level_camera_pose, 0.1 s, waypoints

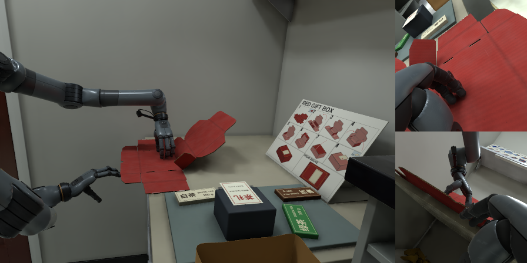R -321 480 869, 64 57 52, 45 -82 36, 96, tips 17 -13 122, 29 106 123, 6 107 125, -18 107 121. L -138 396 1033, 0 100 0, -43 0 90, 63, tips 17 -7 124, 27 -86 125, 6 -86 124, -16 -87 121. Base. Camera 1275, 1 27 96, 100 -5 0
R420620467564557552545418536096t500500500i500500500m500500500r500500500 L465599508500600500457500590063t500500500i500500500m500500500r500500500 B500500500

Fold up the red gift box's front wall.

R426618470564558551545418535096 L465603509499600500457499590048t500488499i500507500m500503500
